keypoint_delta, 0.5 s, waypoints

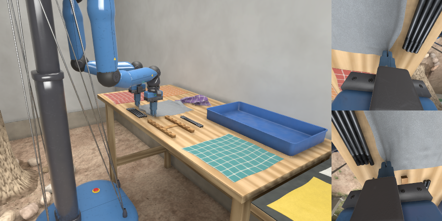R -63 453 1286, 0 100 0, 84 0 54, 2. L -171 452 1454, 0 100 1, -84 0 -54, 2. Base. Camera 478, 0 32 95, 100 -1 0

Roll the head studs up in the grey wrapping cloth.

R496507498497501497504501502 L496508498503499502496499497 B500500500
